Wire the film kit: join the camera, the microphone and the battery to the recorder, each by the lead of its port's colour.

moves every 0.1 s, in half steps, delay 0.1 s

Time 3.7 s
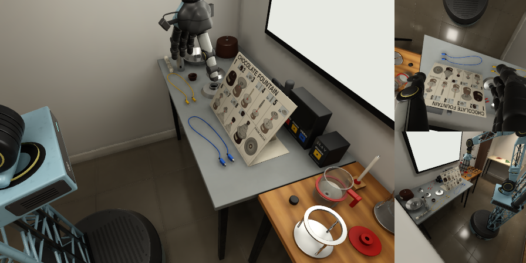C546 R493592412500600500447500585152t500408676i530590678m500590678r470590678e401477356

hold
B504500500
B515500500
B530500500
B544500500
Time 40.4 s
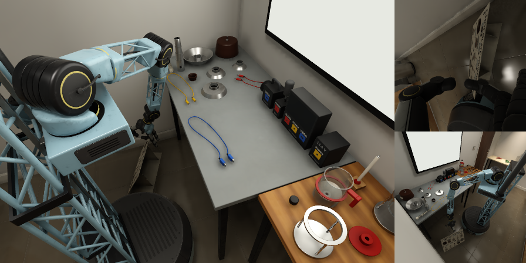C546 R382780510450587504586550493016t500479657i530625657m500519660r470625656e448612480

R500474500e495474497
R500486500
hold
hold
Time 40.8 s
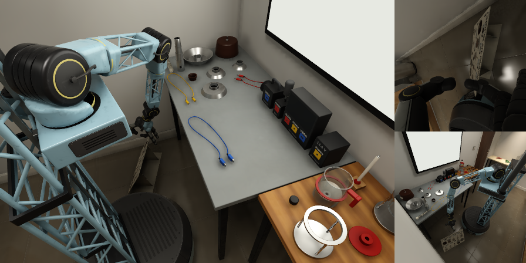C546 R382778510450587504586550493016t500479657i530625657m500519660r470625656e447608480

hold
hold
R500494500
R500474500499498495500
R501448498498498487500
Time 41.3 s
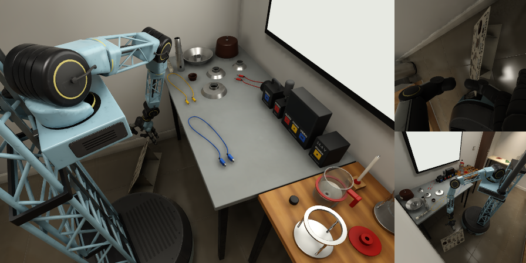C546 R382777510450587504586550493016t500479657i530625657m500519660r470625656e447606481

R498422499498496480500
R499406495498496476500
R498398496498496476500
R499396495497494473500
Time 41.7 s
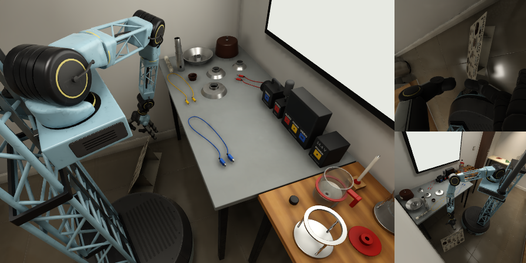C546 R382761510463593503593537495016t500479657i530625657m500519660r470625656e437583488

R500396496497494473500
R498394496497494473500r500499500
R500394496497496473500e347366502
R502390497496494475500e341368487
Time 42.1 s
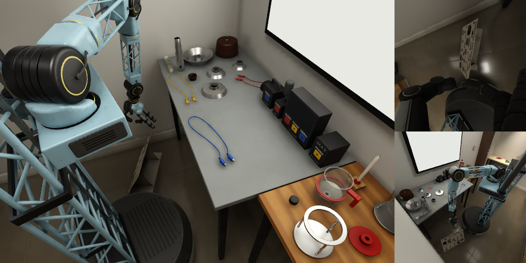C546 R383738510482598501598518498016t500479657i530625657m500519660r470624657e413555492

R503386495498494476500e349376473
R504384493499492478500
R506384494497492482500r500500501
R507382495496492486500
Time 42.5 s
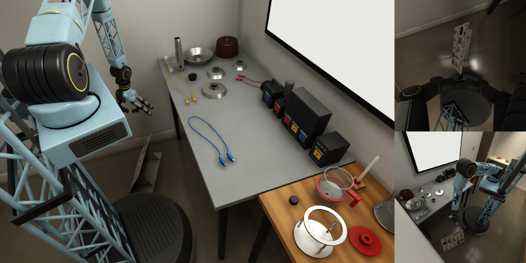C546 R384717509494600501600506502016t500479657i530625657m500519660r470624657e388531485

R510382494497492489500r500500501
R511382493498492492500
R511384493498492496500
R513384494497490498500r500501499
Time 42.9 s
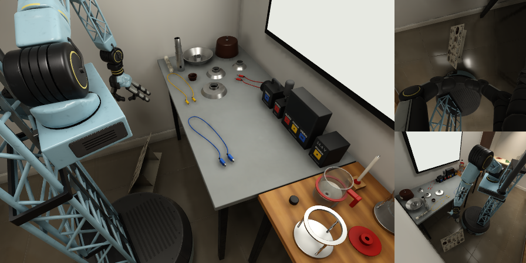C546 R386691508500600500600500508016t500479657i530625657m500519660r470624658e378510474

R518384492497490498500
R522384490497490498500
R533392482498490496500
R554406471498488496500
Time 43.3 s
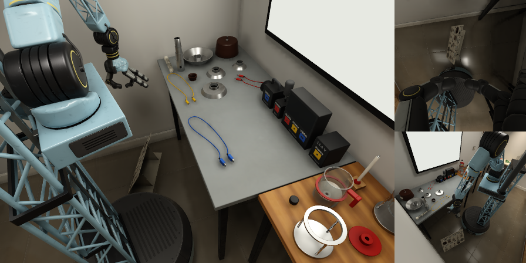C546 R389670507501600499599499514016t500479657i530625657m500519660r470623658e377492461

R571426460497488498500
R588450451497490498500
R598474446497490498500
R600492442498490499500
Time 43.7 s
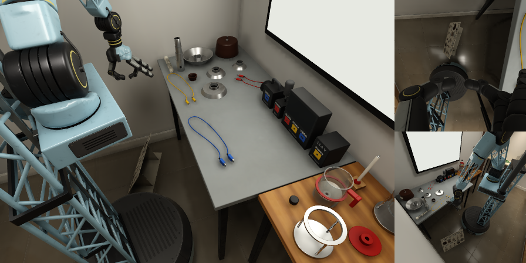C546 R404657498503600498598498521016t500479657i530625657m500519660r470623658e387481453

R586502450498492499500
R551504472
R515502490
R498500499
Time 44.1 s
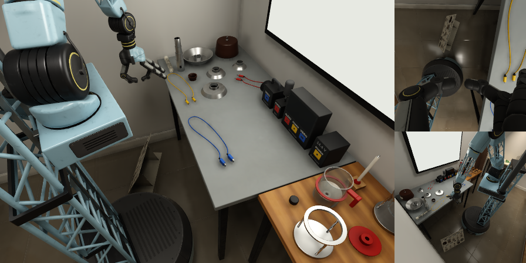C546 R419657490503600497597498526016t500479657i530625657m500519660r470623658e397480453

hold
R504500498
R532502481500498500500
R569504461500494500500
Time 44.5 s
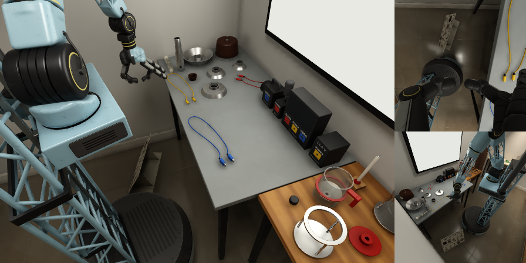C546 R419657490504600497597497526016t500479657i530625657m500519660r470623658e398480453

R598506446498492499500
R605506443499490497500
R600506442499490497500
R600506442501492498500
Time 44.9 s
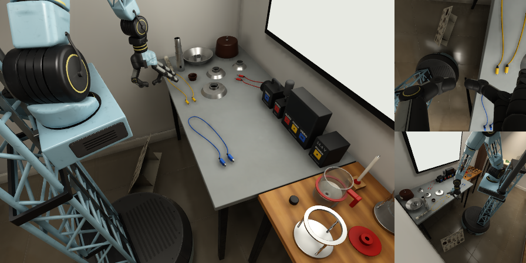C546 R438658479505600497595496532016t500479657i530625657m500519660r470623658e415479452

R600508438500492500500
R596508433498492499500
R590510427499492497500
R583512423499492497500
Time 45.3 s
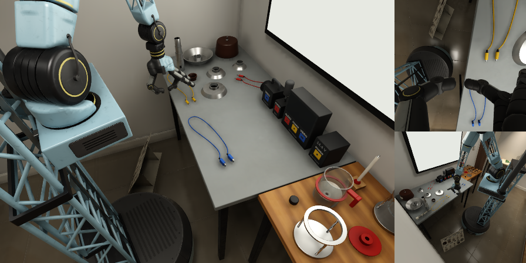C546 R458660466505600496593496537016t500479657i530625657m500519660r470623658e434478447

R578514416499490497500
R575516414499490497500
R568518410499492497500
R566518406498492499500
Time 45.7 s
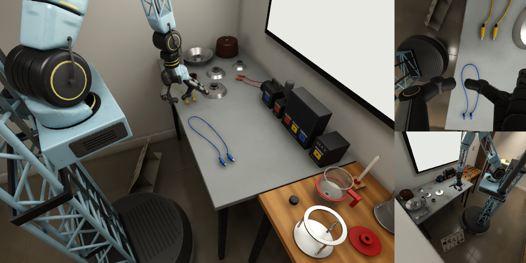C546 R474663450507600497590495544016t500479657i530625657m500519660r470623658e452480440

R563518402498492499500
R563518402499492497500
R562520404499492497500
R562520404499492497500
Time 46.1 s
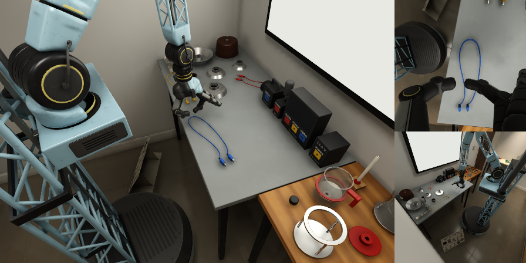C546 R487667430508600497587494549016t500479657i530625657m500519660r470623658e470483430

R562520404499492497500
R562518404499492497500
R562518404499492497500
R562522404498492499500
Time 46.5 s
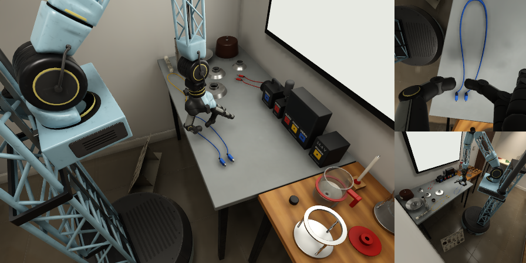C546 R499671410510599497584494554016t500479657i530625657m500519660r470623658e485487416

R559524409
R554526418501498498500
R542524432
R532522449
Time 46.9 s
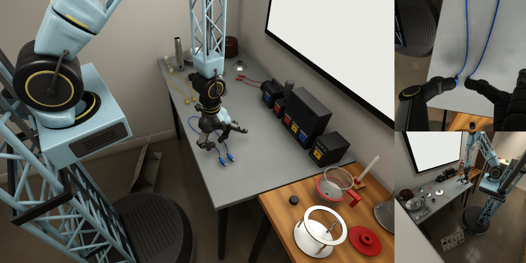C546 R511676392510599497582493557016t500479657i530625657m500519660r470623658e497492401

R519514472498500499500
hold
hold
R500498500
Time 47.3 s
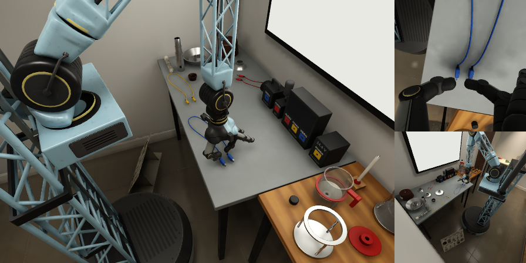C546 R514679387510599497582493557016t500479657i530625657m500519660r470623658e500494398

hold
hold
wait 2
R499498502
hold
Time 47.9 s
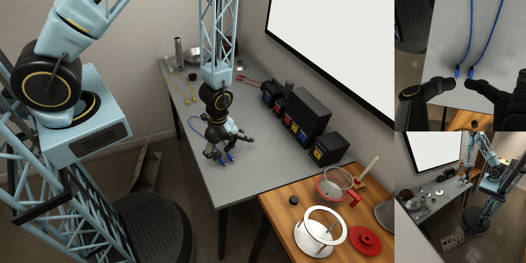C546 R514678387510599497582493557016t500479657i530625657m500519660r470623658e499494399

hold
hold
R493516508500492500500
R484530516500484500500
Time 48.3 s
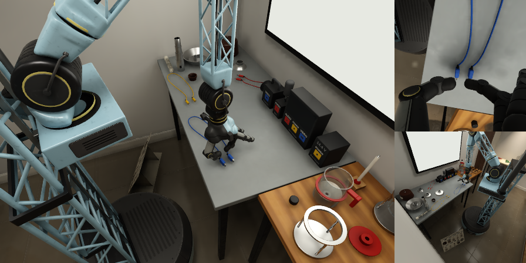C546 R514679388511599497581493558016t500479657i530625657m500519660r470623658e500494400

R481542521500482500500
R483542518501484498500
R489536512
R494528506500496500500
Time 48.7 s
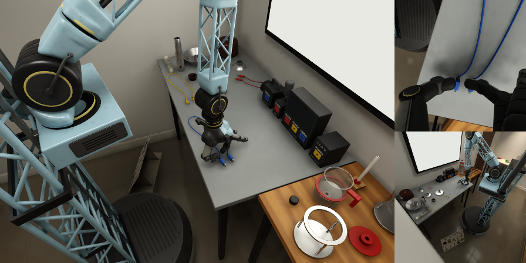C546 R510687391511599498574493567016t500479657i530625657m500519660r470623658e503503407

hold
R500506500
hold
hold
hold
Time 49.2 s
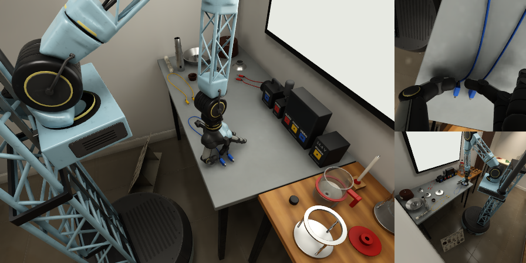C546 R510689392511599498574493567016t500479657i530625657m500519660r470623658e504505408

R500504500
R500508500
R500510500
R500508500
R500508500
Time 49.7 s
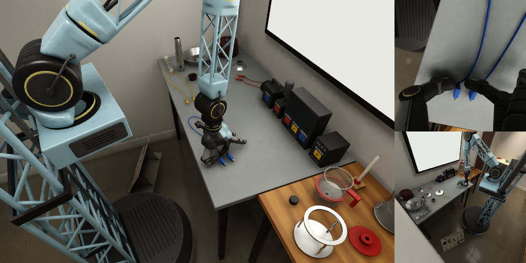C546 R510691392511599498574493567016t500479657i530625657m500519660r470623658e505507408

R500508500
R500508500
R498508499
R500500500
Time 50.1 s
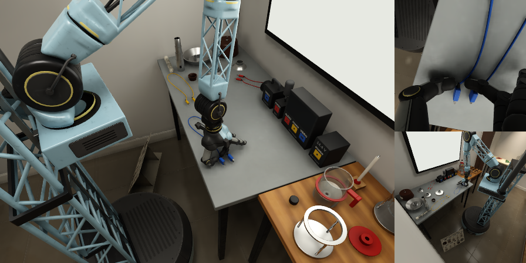C546 R510692391511599498574493567016t500479657i530625657m500519660r470623658e506508409

Rt500499501
hold
hold
hold
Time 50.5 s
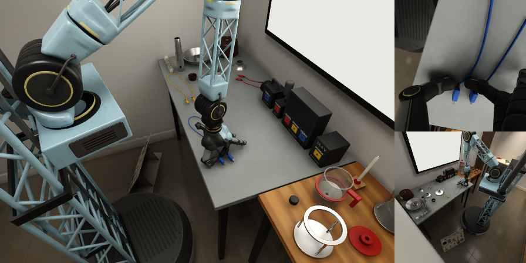C546 R510692392511599498574493567016t500479657i530625657m500519660r470623658e506508409

Rt500499501
hold
R500502496
R503504490
R504506489
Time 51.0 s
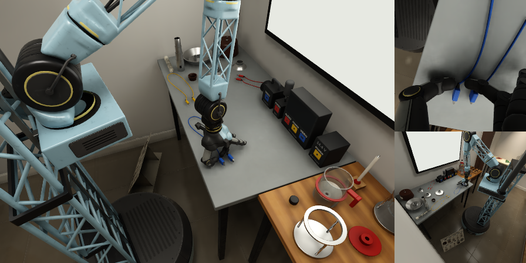C546 R510692391511599498574493567016t500480657i530625657m500519660r470623658e506508408

R505506491503502499500
Rt500498502
Rt500500502m500498500
Rt500503501m500495500
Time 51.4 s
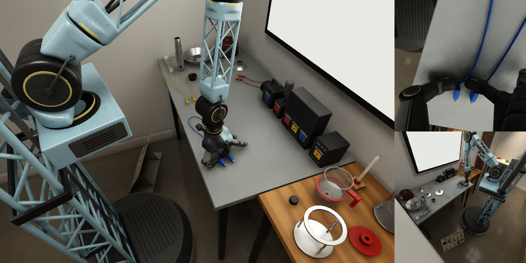C546 R511692390511599499574493566015t500480656i530625657m500518660r470623658e507508406

hold
R502506501t500503501m500495500
Rt500498502m500495500
Rm500495500
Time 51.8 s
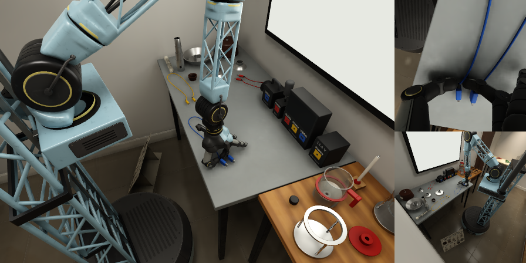C546 R511693390511599499574493566007t500483656i530625657m500514660r470623658e507508406

Rm500495500
Rm500495500
Rm500495500
Rt500498501m500495500
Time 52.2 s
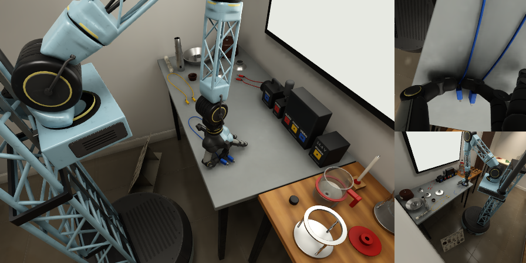C546 R511692390511599499574492566005t500482657i530625657m500510660r470623658e507508406

Rm500495500
Rm500495500
Rt500500501m500499499r500501499
Rt500503500i500498502m500495497r500499500
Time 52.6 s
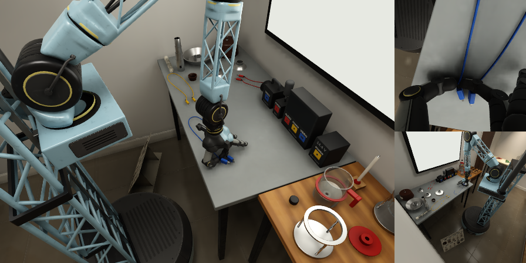C546 R511692390511599499574492566003t500481656i530625657m500508660r470623658e507508406

Rt500506499i500493506m500492495r500495504
Rt500506499m500490495r500492506
R500502500i500492506r500493505
R500490500i500492506r500495503
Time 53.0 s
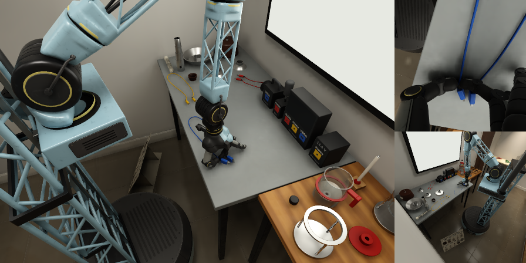C546 R511692390511599499574492566001t500483656i530616664m500507660r470609669e507508406

R502476497500502500500i500492506m500490495r500498501
R508464482497504501500i500492505m500491495r500501499
R518464464t500503500i500492505m500494497r500503498
R527478444499504502500i500494504r500506496
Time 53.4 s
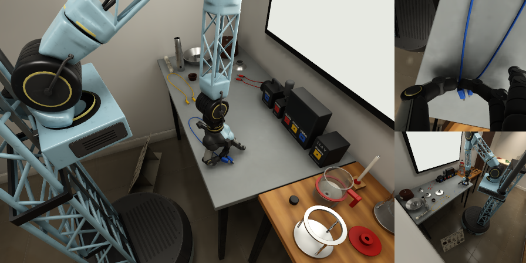C546 R512687387511599498576493565001t500483657i530608670m500508661r470603673e505502402

R534492429500506500500i500494503r500507495
R536500421500508500500i500496502r500507495
R534504425500506500500i500499500
R529516438499504502500i500499500
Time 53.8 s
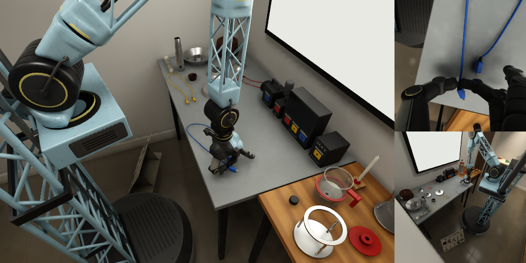C546 R519686372510599497578494562002t500483658i530602673m500508661r470605672e508501385

R521530455r500507495
R512536479500502500500i500499500
R504530493i500501500r500503498
R500518500t500501499i500507496m500499498r500503498
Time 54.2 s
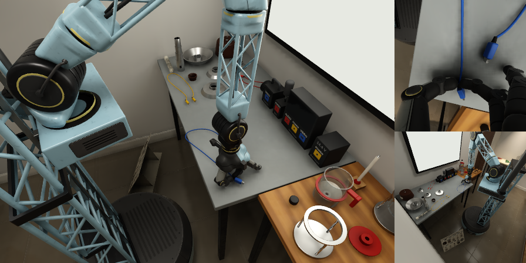C546 R522691366510599498579493561002t500483658i530604671m500508661r470607671e513507379

Rt500498500i500508496m500506499r500512491
Rt500497500i500512492m500510499
Rt500496501i500510493m500510500r500517486
Rt500496501i500508494m500507500r500513489
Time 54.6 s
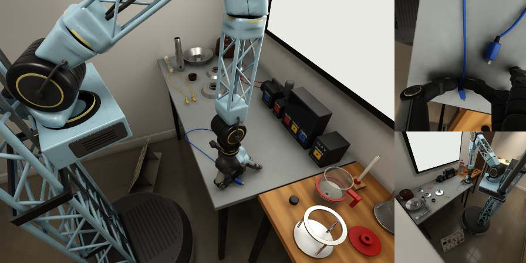C546 R522693366510599498579493561011t500482656i530615664m500516660r470615665e513508379

Rt500496502i500511491m500503500
Rt500496502i500507494r500505496
R499498502r500504496
R497482505500502496500t500496503
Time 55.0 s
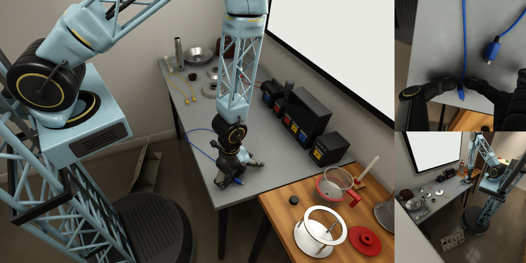C546 R522692366510599497579494561016t500480657i530624657m500519660r470623658e513508380

R496464514502502489500r500502498
R498456543506502482500t500500501
R498460572505504480500t500503499m500498500
R498470591506506478500i500499501m500498499r500499501
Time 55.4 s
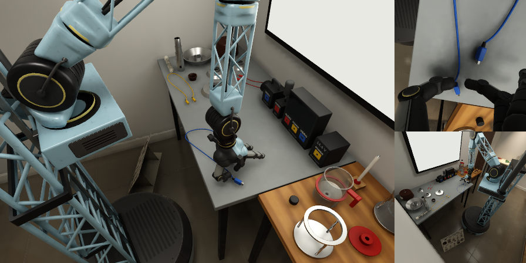C546 R522684376522598500579483558016t500478658i530625657m500518660r470625656e508502389

R498474591505506480500t500505498i500495504m500495498r500494505
R498480575505504484500t500500499i500501500m500499500r500499500
R501486554503502488500t500502499i500499501m500497499r500498501
R502494529t500500501i500503498m500501501r500503497
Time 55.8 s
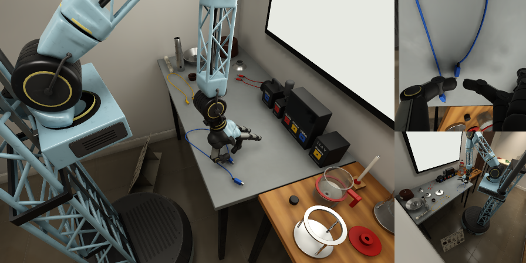C546 R522680389531595502579473556012t500481657i530624658m500516659r470622658e501500406

Rt500501500i500500501m500498500r500501500
R500500500i500501499m500501501r500502499
Rm500501501
hold
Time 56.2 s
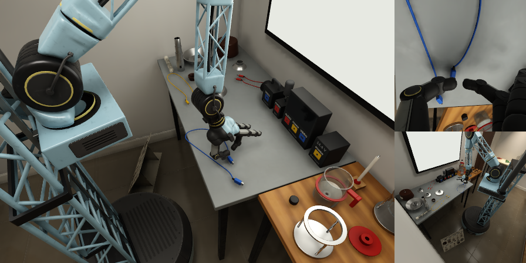C546 R522680391532595502578472556011t500481657i530622659m500515660r470624657e501500407

R490508497504504493500i500503497
R476520489511512485500i500504496
R472530488511512485500t500500501
R483532493506508490500
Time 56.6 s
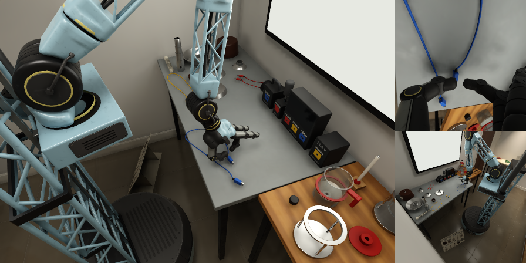C546 R519684389539592504579464550011t500481657i530622660m500516660r470624657e505506407

R494524499
hold
hold
hold
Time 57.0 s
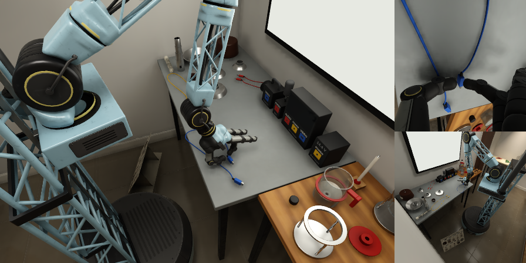C546 R518687389541591504579462548012t500481658i530622660m500516660r470624657e508511409

R500502500
R500506500
R500510500
R500510500
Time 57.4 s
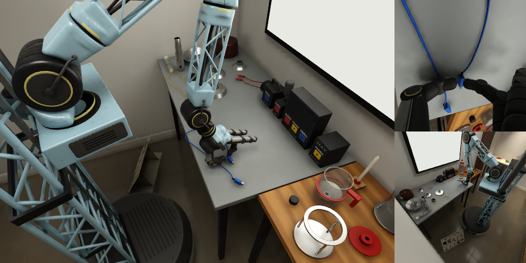C546 R518688389541591504579462548012t500481658i530622660m500516660r470624657e508512409

R500510500
R498510499
R498498499
hold
